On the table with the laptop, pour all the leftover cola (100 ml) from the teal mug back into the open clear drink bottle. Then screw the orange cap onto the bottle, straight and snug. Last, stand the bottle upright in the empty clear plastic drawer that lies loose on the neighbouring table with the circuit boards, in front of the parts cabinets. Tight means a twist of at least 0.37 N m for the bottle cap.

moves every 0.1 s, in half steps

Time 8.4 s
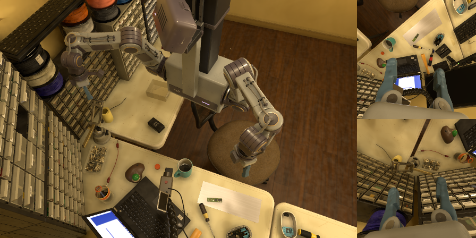C557 R393699416500600499534499406072e449645435 L547695325497600499532500405072e545642385

B541491482
B530494487
B518497493
B507499497
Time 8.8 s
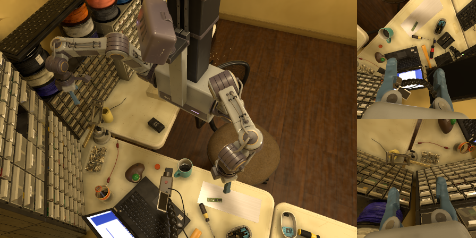C557 R382699411500600499531499405072e439645427 L532695314497600499528500404072e533642373

hold
hold
hold
hold
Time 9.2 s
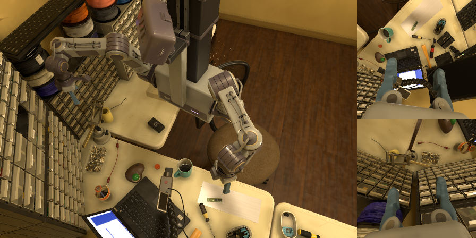C557 R383699411500600499530499405072e439645427 L532695314497600499528500404072e533642373

E503500
E522503
E552507
E584511
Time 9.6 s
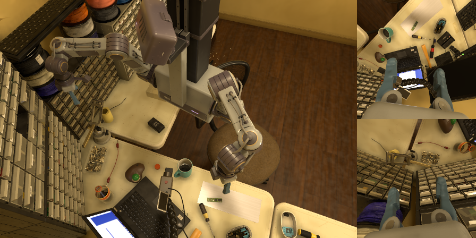C557 R383699411500600499530499405072e439645427 L532695314497600499528500404072e533642373

E603513
E601513
E578510
hold
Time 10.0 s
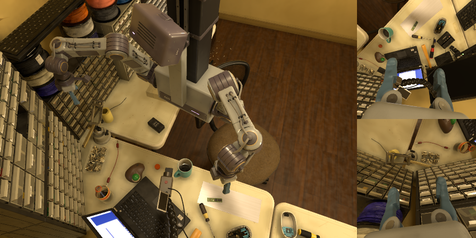C557 R383699411500600499530499405072e439645427 L532695314497600499528500404072e533642373

hold
hold
hold
hold
